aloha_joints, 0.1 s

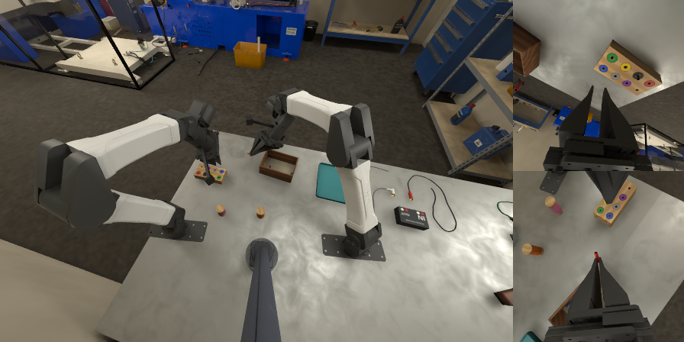R joints 35 41 67 74 52 89, 340 67 110, -36 50 -79, 81 59 0, 4. L joints 19 -17 128 45 90 29, 296 196 87, 39 -14 -91, -13 97 -20, 18. Camera -89 7 633, 55 6 -83, 10 -100 0
[0.328, -0.304, 2.240, 0.782, 1.564, 0.505, 0.24, 0.611, 0.707, 1.163, 1.286, 0.905, 1.553, 0.05]

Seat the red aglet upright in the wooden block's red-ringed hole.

[0.425, -0.351, 2.249, 0.679, 1.564, 0.838, 0.24, 0.611, 0.707, 1.164, 1.286, 0.905, 1.553, 0.00]
